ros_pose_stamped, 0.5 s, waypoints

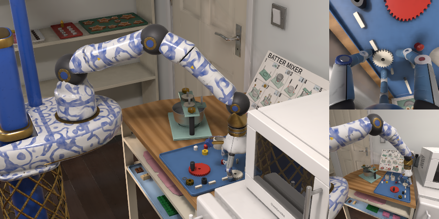R 473 -406 819, -1 -1 -100, 81 58 -1, 62, tips 0 -40 147, 34 19 146, -34 20 147. Base. Camera -266 -1564 1753, 35 82 -45, 91 -41 -4
pose: {position: {x: 0.4731, y: -0.4063, z: 0.8188}, orientation: {x: -0.456, y: -0.890, z: 0.005, w: 0.000}}
gripper: {position: 0.0624}
thumb: {thumb_x: 0.0000, thumb_y: -0.0395, thumb_z: 0.1468}
index: {index_x: 0.0340, index_y: 0.0192, index_z: 0.1463}
middle: {middle_x: -0.0338, middle_y: 0.0195, middle_z: 0.1466}
base: {forward: 0.0000, left: 0.0000, turn_left: 0.000}

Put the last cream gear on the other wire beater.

pose: {position: {x: 0.4729, y: -0.4063, z: 0.8166}, orientation: {x: -0.456, y: -0.890, z: 0.007, w: 0.001}}
gripper: {position: 0.0464}
thumb: {thumb_x: 0.0000, thumb_y: -0.0292, thumb_z: 0.1468}
index: {index_x: 0.0286, index_y: 0.0163, index_z: 0.1463}
middle: {middle_x: -0.0276, middle_y: 0.0159, middle_z: 0.1465}
